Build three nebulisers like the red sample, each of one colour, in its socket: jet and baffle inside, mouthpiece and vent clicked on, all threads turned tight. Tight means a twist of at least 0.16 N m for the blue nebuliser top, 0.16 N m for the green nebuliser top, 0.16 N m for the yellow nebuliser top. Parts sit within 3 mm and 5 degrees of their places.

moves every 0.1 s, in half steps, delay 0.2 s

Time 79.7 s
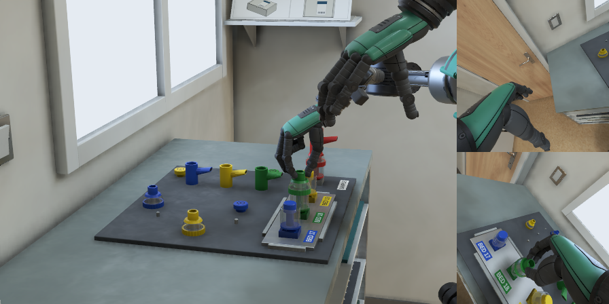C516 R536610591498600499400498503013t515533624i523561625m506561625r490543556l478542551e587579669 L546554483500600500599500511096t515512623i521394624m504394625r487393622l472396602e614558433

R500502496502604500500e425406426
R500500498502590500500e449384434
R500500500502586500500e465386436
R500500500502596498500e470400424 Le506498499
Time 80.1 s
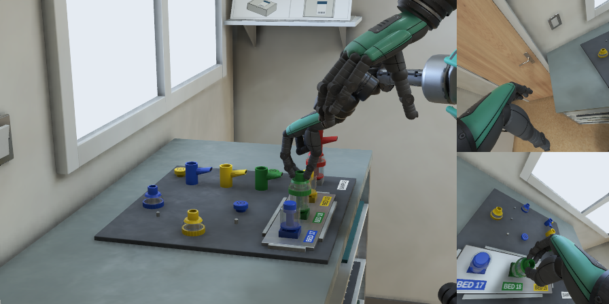C516 R535610590498600500428498569013t515533624i523561625m506561625r490543556l478542551e572564654 L546554482500600500599500511096t515512623i521394624m504394625r487393622l472396602e614558433

R498500500500608498500e476418421
R498500498500614500500e482436426
R498500498500616500500e491438431
R498500500500616500500e501438438
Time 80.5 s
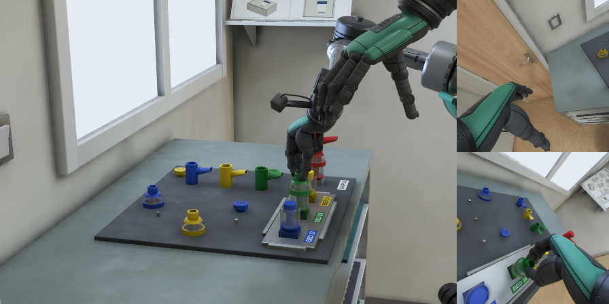C516 R535610591500600502487498599013t515533624i523561625m506561625r490543556l478542551e568547640 L546554482500600500599500511096t515512623i521394624m504394625r487393622l472396602e614557433

R498500500498616500500e502460458
R498500500498614500500
R500500500498614500500
R500502502498614500500
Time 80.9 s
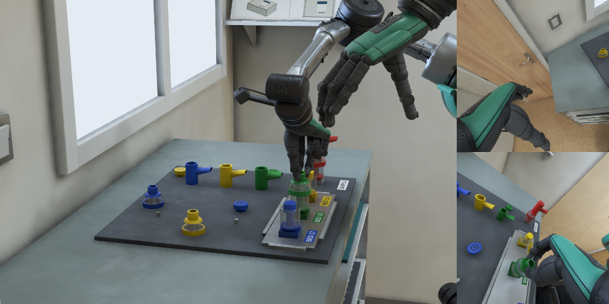C516 R535610590501600502563498578013t515533624i523561625m506561625r490543556l478542551e567540631 L546554482500600500599500511096t515512623i521394624m504394625r487393622l472396602e614557433

R500502504498616500500
R500502504498616500500
R502502504498616500500
R502502502498614500500
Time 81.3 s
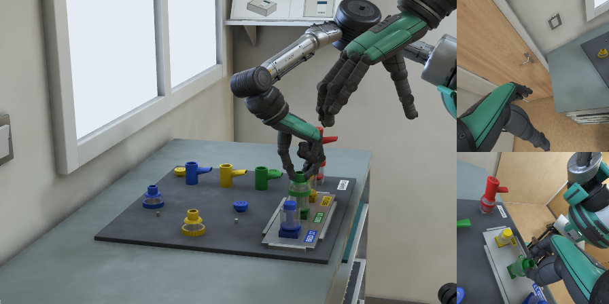C516 R535610591502600501599498510013t515533624i523561625m506561625r490543556l478542551e569544639 L546554482500600500599500511096t515512623i521394624m504394625r487393622l472396602e614557433

R502502504498610500500t501514496i499493498m500493497e545516583
R500502502500596500500t500504499i500498499m500498499
R500502502500574500500t500499500i500501500m500501500e543524565
R500502500498542500500t501499500i500502500m500501500
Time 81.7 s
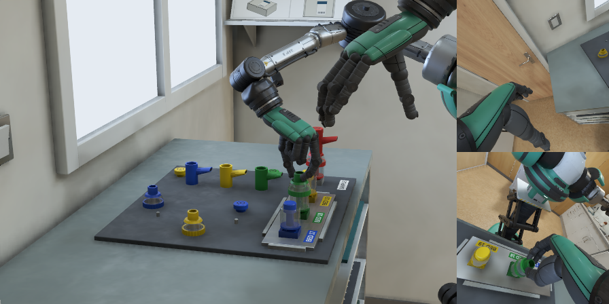C516 R535610591502600499578498438014t514532624i524561625m506561625r490543556l478542551e577546654 L546554482500600500599500511096t515512623i521394624m504394625r487393622l472396602e614557433

Rt501498500i499502500m500501500
R500500500t501498500i500502500m500502500
Rt501494500i500506500m500506500r500499502l500499501
Rt501489500i500511500m500511500r500498504l500499504
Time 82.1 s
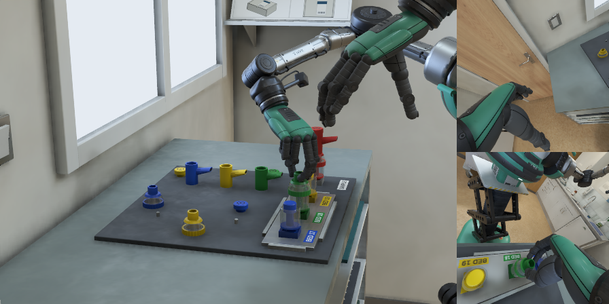C516 R535611591502600498559497420018t514530624i523564625m506563625r490543556l478542551e580549659 L546554483500600500599500511096t515512623i521394624m504394625r487393622l472396602e614557433

Rt500485500i500515500m500515500r500496505l500499503
Rt500487500i500513500m500513500r500498506l501499505
Rr500500504
Rt500497500i500503500r500501503l500500503
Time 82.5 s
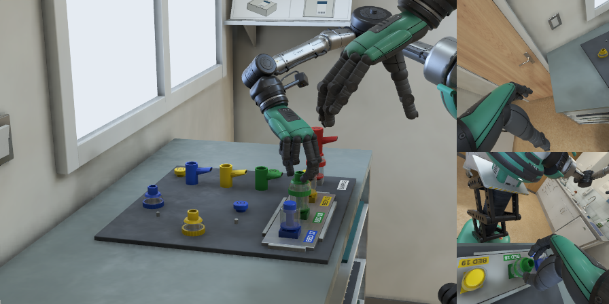C516 R535611591502600498560497420045t515517625i524577625m506576625r490540560l478540554e580549659 L546554482500600500599500511096t515512623i521394624m504394625r487393622l472396602e614557433

Rr500500502l500500502
R502498500502488502500r500500502
R504498502504464502500
R504496502504434504500r500500501l501500501
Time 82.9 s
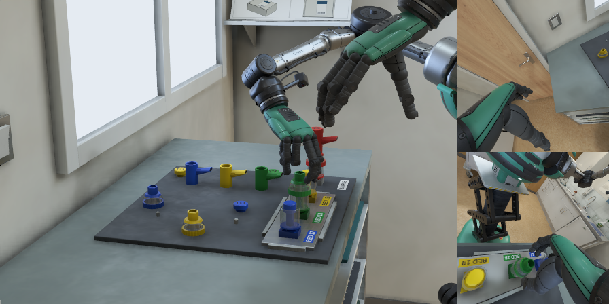C516 R535611591502600498560497420055t515512625i524582625m506582625r490540565l478540558e580548659 L546554482500600500599500511096t515512623i521394624m504394625r487393622l472396602e614557433

R502498500504408502500
R500498496502392500500l500499501
R502500496502384498500l500499501
R502500496500384500500e467490434
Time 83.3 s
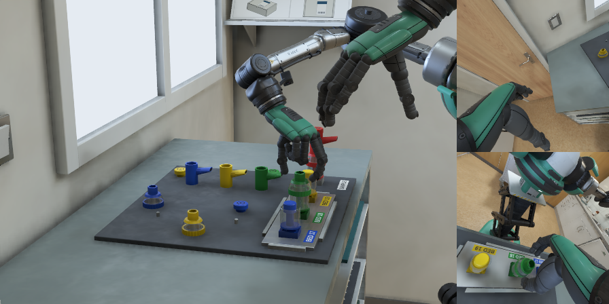C516 R535610592499600500591500458055t515512625i524582625m506582625r490540566l479540559e572548649 L546554483500600500599500511096t515512623i521394624m504394625r487393622l472396602e614557433

R502500498502384500500
R502498498502384500500e486472446
R502500500502384500500e496468461
R500498500502384500500e509454473
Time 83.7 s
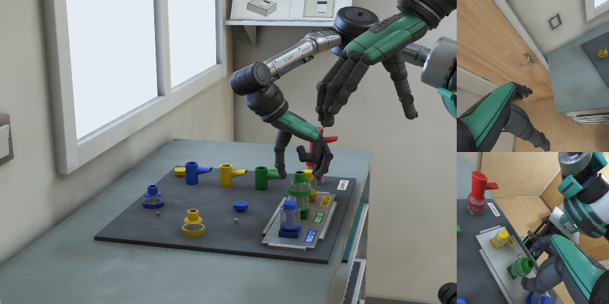C516 R536611591500600499589500545055t515512625i524582625m506582625r490540566l479539560e567546637 L546554482500600500599500511096t515512623i521394624m504394625r487393622l472396602e615557433

R500498500502386500500e516452484
R500498502502386500500
R500498502500386500500
R500498502500384500500e526480535
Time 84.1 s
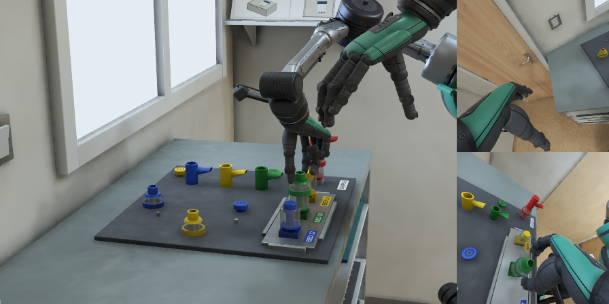C516 R535610591500600500531500595055t515512625i524582625m506582625r490540566l479539560e569537634 L546554482500600500599500511096t515512623i521394624m504394625r487393622l472396602e614557433

R500498500502386500500
R500504500502386500500
R500514500500386500500
R498522502500386500500
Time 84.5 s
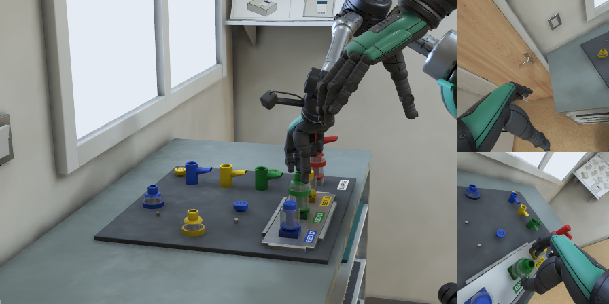C516 R535610591500600500463500593055t515512625i524582625m506582625r490540566l479539560e575535643 L546554482500600500599500511096t515512623i521394624m504394625r487393622l472396602e614557433

R500524502500386500500
R502524500500384500500e564566601
R502522500500384500500e570586598
R500522502500394500500t500505500i500495500m501495500e569584584
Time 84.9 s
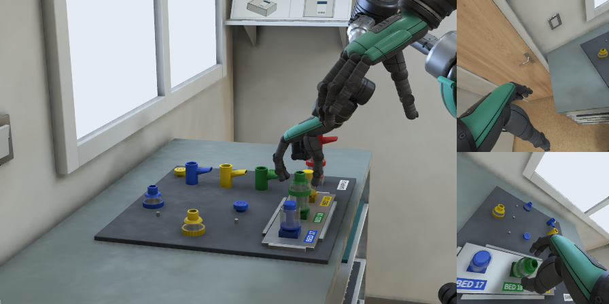C516 R535614591500600500408500538055t515512625i524582625m506582625r490540566l479539560e586542662 L546554482500600500599500511096t515512623i521394624m504394625r487393622l472396602e615557433

R498518504500410500500e560570561
R498512504498436500500t500505500i500495500m500495500e542550537
R498508502498468500500t500504500i500495500m500495500 L500500498
Rt500504500i500495500m500495500
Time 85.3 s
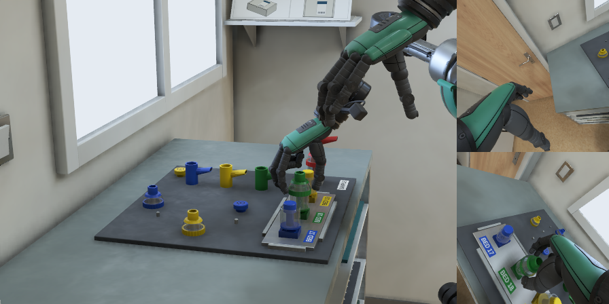C516 R536618591500600501404500470046t515516625i524578625m507577625r490540566l479539560e597556674 L546554483500600500599500511096t515512623i521394624m504394625r487393622l472396602e614557433

R500500500t500500499i500495500m500495500
Rt500499500i500498500m500501500
Rt500506499m500498499l500500499
Rt501514498i499496499m500496498r500500497l501500497
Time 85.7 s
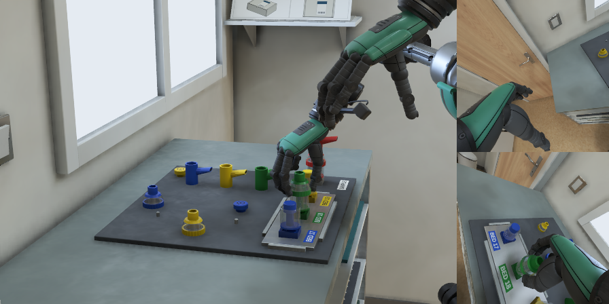C516 R535619591500600500407500463042t515516624i524573626m506573626r490540566l479539560e598557675 L546554482500600500599500511096t515512623i521394624m504394625r487393622l472396602e614557433

Rt501518497i499494499m500493498
Rt501515497i499493498m500493498r500500497l501501497
R500500500500504500500t501515497i499492498m500492498r500500497l501501497
R500502500500524500500
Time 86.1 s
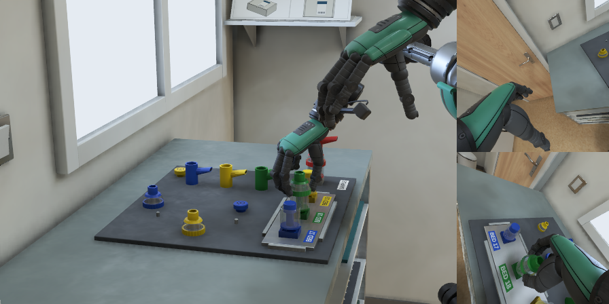C516 R535619591500600500407500463039t515519624i524573625m506573625r490540563l479539557e598557675 L546554482500600500599500511096t515512623i521394624m504394625r487393622l472396602e614557433

R502504500500550500500r500500497l500500498
R502504500500580500500
R502502500500602500500i499492499r500501497l500500498
R500502500500614500500e411458414
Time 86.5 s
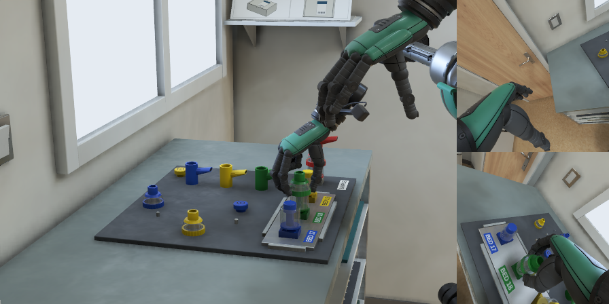C516 R535619591500600500401500484039t515519624i524573625m507573625r490540560l479540554e592555671 L546554482500600500599500511096t515512623i521394624m504394625r487393622l472396602e614557433

R500502500500616500500
R500502500502616500500r500501498l500501499
R502502500500616498500e433492408
R502502500500616498500e449478410
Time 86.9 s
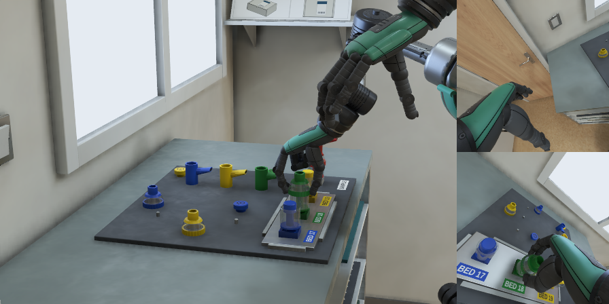C516 R535619591499600499424500565039t514519624i524573625m507573625r490541557l479540552e576549655 L546554482500600500599500511096t515512623i521394624m504394625r487393622l472396602e614557433

R502502500500616498500r499501499l500501499e463466412
R502502498500616498500e474470425
R502500498500616500500e480486442
R502502500500616500500
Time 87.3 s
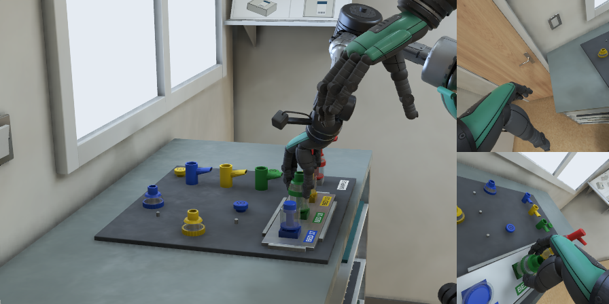C516 R535619591500600500493500600039t514519624i524573625m507573625r490542556l478541551e568543639 L546554482500600500599500511096t515512623i521394624m504394625r487393622l472396602e615557433

R502502500498616500500e488518485
R502502500498616500500
R502502498498616500500t503515497m499492498r500501500
R500502500498616500500e503520526
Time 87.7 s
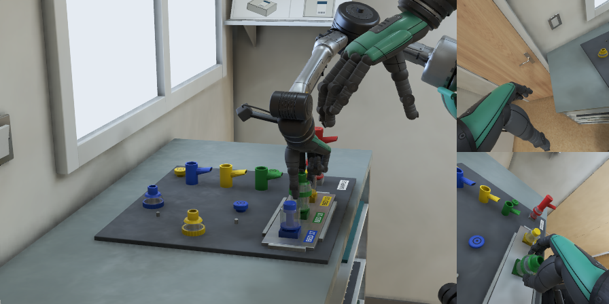C516 R536619591499600500559500581039t514519624i524573625m507573625r490542556l478542551e566546634 L546554482500600500599500511096t515512623i521394624m504394625r487393622l472396602e614557433

R500504500498616500500
R500504502498616500500
R498502504498616500500
R498502504498614502500
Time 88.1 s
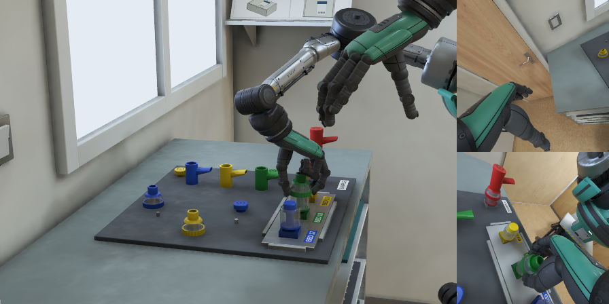C516 R536619591500600501600500504039t516519624i524573625m506573625r490543556l478542551e567549641 L546554482500600500599500511096t515512623i521394624m504394625r487393622l472396602e615557433

R500502504498612502500t500512498i499494499m500494499
R500502502498600502500t500505500i500498500m500498500
R500502502498582500500t500499500i500501500m500501500
R500502502500548502500t501499500i500501500
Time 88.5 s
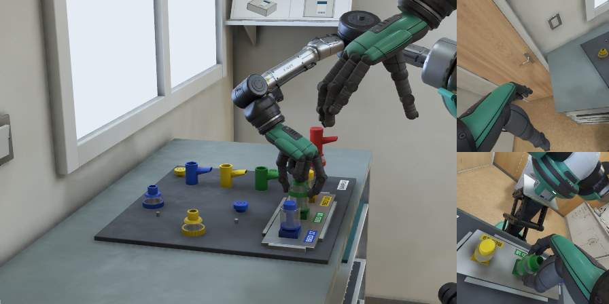C516 R536619591500600500581500441039t515519624i524573625m506573625r490543556l478542551e576551655 L546554482500600500599500511096t515512623i521394624m504394625r487393622l472396602e615557433

R498502502500520502500t501498500i500502500m500501500
Rt501498500i500502500m500502500
Rt501495500i500506500m500505500r500499501l500500501
Rt500495500i500507500m500507500r500498503l500499504
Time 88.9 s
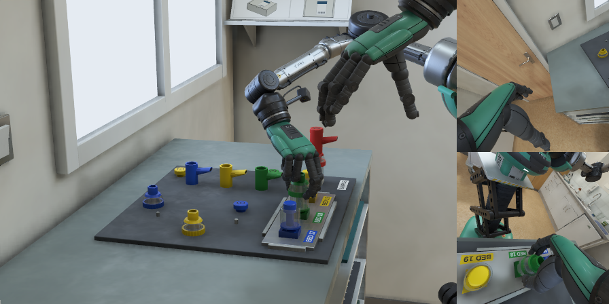C516 R535619591500600500560500420043t516516624i524575625m506575625r490543556l478542551e579551659 L546554482500600500599500511096t515512623i521394624m504394625r487393622l472396602e615557433

Rt499497500i500505500r500497504l500499503
Rr500499506l501498505
R502498500500488500500l501500503
R502496498500462500500r500500502l500500503
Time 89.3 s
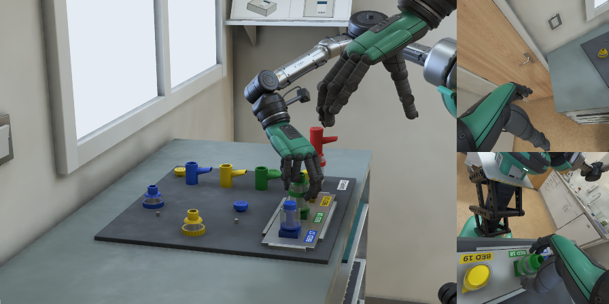C516 R535620591500600500560500420055t516512624i524582626m506582625r490540560l478541554e580551660 L546554482500600500599500511096t515512623i521394624m504394625r487393622l472396602e615557433

R502496498500434500500r500500502l500500502e463496454
R500498498502408500500r500500502
R500500498502392500500r500500502
R502500496502384498500r500500502l501500501
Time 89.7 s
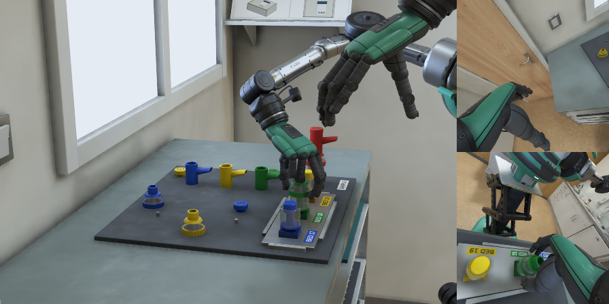C516 R536619591500600500581500442055t515512624i524582626m506582625r490540564l478540558e573551652 L546554483500600500599500511096t515512623i521394624m504394625r487393622l472396602e614557433

R502500496502384498500e465492430
R502498498502384500500l501499501
R500498500500386500500
R500500500500386500500e493480467
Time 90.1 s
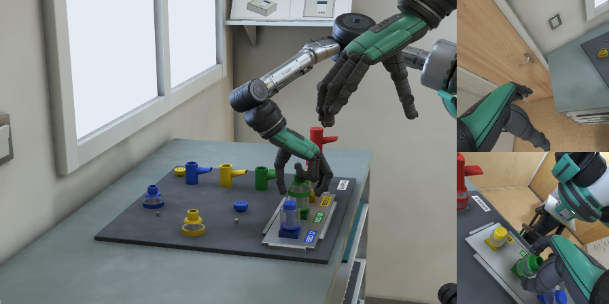C516 R536619591500600500599500516055t515512624i524582626m506582625r490540566l479540559e566550639 L546554482500600500599500511096t515512623i521394624m504394625r487393622l472396602e615557433

R500500500502384500500
R500498500502384500500
R500498500502384500500
R500498500502386500500
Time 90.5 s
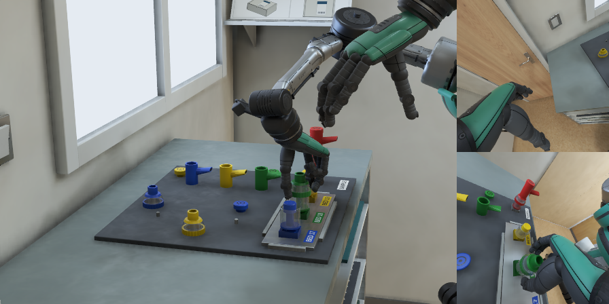C516 R536619591500600500557500582055t515512624i524582626m506582625r490540566l479539560e566546635 L546554482500600500599500511096t515512623i521394624m504394625r487393622l472396602e615557433

R500498500502386500500e524474535
R500500502500386500500
R500498502500386500500
R500498500500386500500
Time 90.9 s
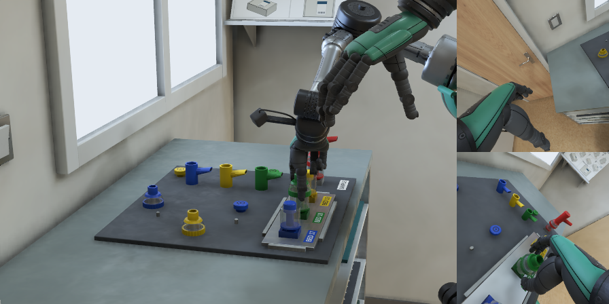C516 R535619591500600500482500598055t515512624i524582626m506582625r490540566l479539560e570542641 L546554482500600500599500511096t515512623i521394624m504394625r487393622l472396602e614557433

R500498500502386500500e556498580
R500500500502386500500
R502502500500384500500e574546598
R502502500500384500500e583576607
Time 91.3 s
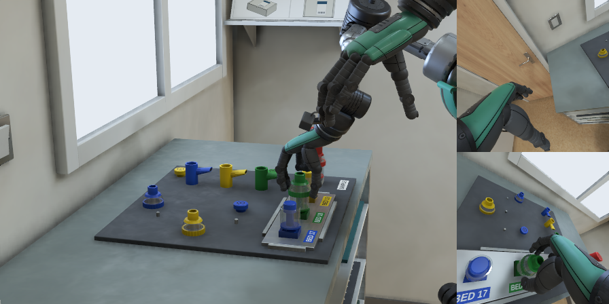C516 R535619591500600501412500548055t515512624i524582626m506582625r490540566l479539560e581542656 L546554482500600500599500511096t515512623i521394624m504394625r487393622l472396602e614557433

R500502502500394500500t500505500i500495500m500495500
R498500504500410500500
R498498504498436500500t500505500i500495500m500495500
R498498502498468500500t500504500i500495500m500495500
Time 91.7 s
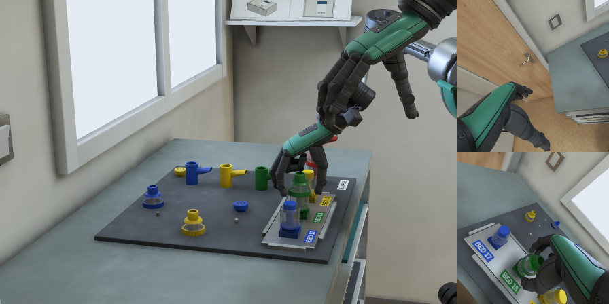C516 R536619590500600501401500483050t515514624i524579626m506580625r490540566l479539560e595554673 L546554483500600500599500511096t515512623i521394624m504394625r487393622l472396602e615557433

Rt500504500i500495500m501495500
Rt500504500i500494500m501495500
Rt500502500i500498500m500499500
Rt501510499i499496499m500496499r500500498l500500498
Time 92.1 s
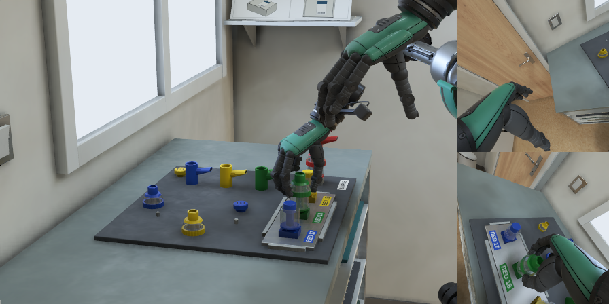C516 R536619591500600500407500463041t515518624i524574626m506574625r490540566l479539560e598556675 L546554482500600500599500511096t515512623i521394624m504394625r487393622l472396602e615557433

Rt501519496i499492498m499492497r500500497l500500497
Rt502522495i499490498m500490497l501500497
Rt502522495i499488498m500489497r500500497l501501497
R500500500500502500500r500500497
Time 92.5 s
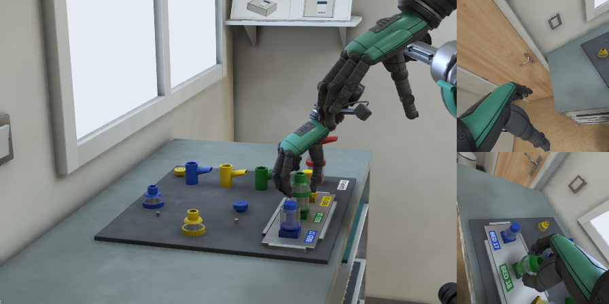C516 R536619591500600500407500463038t515520624i524573625m506574625r490540563l479539557e598556675 L546554482500600500599500511096t515512623i521394624m504394625r487393622l472396602e615557433

R500502500500522500500i498488497l500500498
R500504500500548500500r500500497l500500498
R502504500500576500500
R502504500500596500500t502522495r500501497l500501498
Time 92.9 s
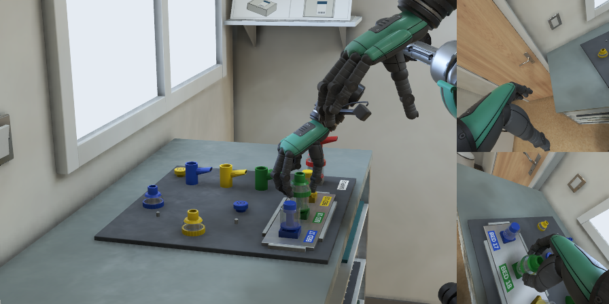C516 R536619591500600500404500472038t515520624i524572625m506573625r490540561l479540555e595555673 L546554482500600500599500511096t515512623i521394624m504394625r487393622l472396602e615557433

R500504500500608500500
R500502500500610500500e417466411
R500502500500610500500r500501498l500501499
R500502502500610500500
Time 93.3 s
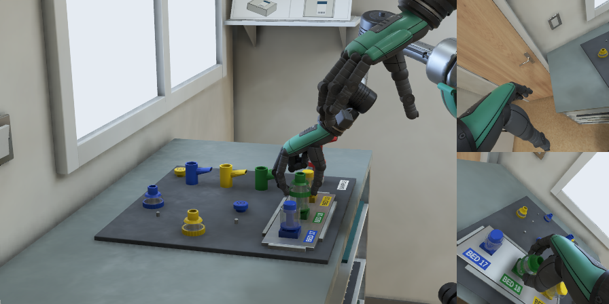C516 R535619591500600499407500536038t515520624i524572625m506573625r490541558l479540552e581549660 L546554482500600500599500511096t515512623i521394624m504394625r487393622l472396602e615557433

R502502500500610498500e445494416
R502502500500610498500r499502499l500501499e458482419
R502502500500610498500e470472422
R502502498500610500500
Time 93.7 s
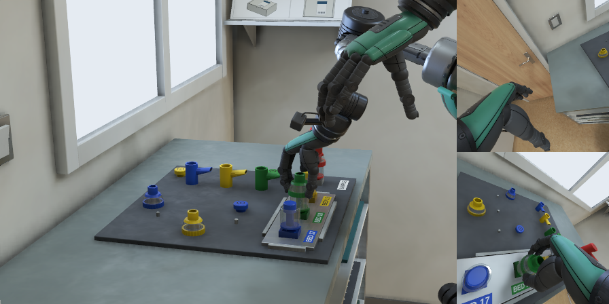C516 R535620591500600499456500590038t515520624i524572625m506573625r490542556l478541551e570546644 L546554482500600500599500511096t515512623i521394624m504394625r487393622l472396602e614557433

R502502498500610500500e480504458
R502504500500608498500
R502504500498608498500
R502504500498608500500
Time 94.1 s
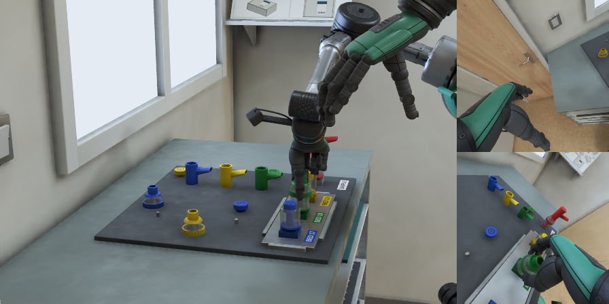C516 R535620591499600500530500595038t515520624i524572625m506573625r490543556l478542551e566546635 L546554482500600500599500511096t515512623i521394624m504394625r487393622l472396602e614557433

R500504500498610500500
R500504500498608500500e506514523
R500504500498596500500
R500504500500582500500
